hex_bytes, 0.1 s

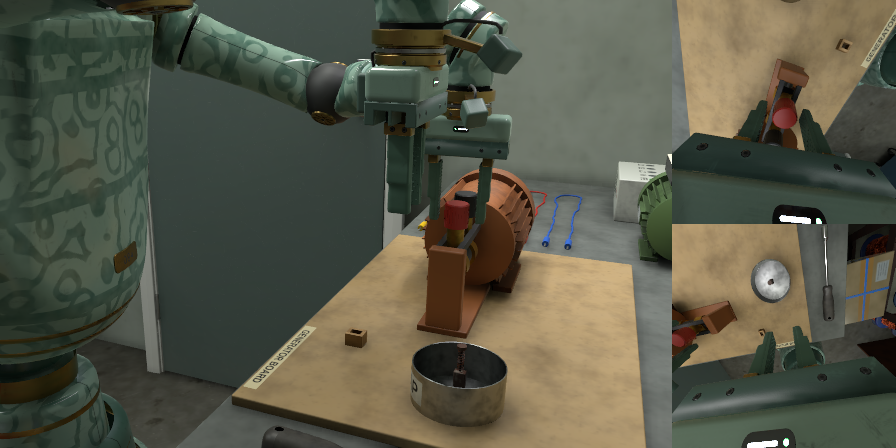R 67 154 595, 1 100 0, -38 1 -93, 26. L 155 222 784, 0 100 -1, -96 0 30, 46. Base. Camera 383, 0 29 96, 100 -1 0

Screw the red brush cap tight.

800800800800800800C448008008008008008008D6800800800
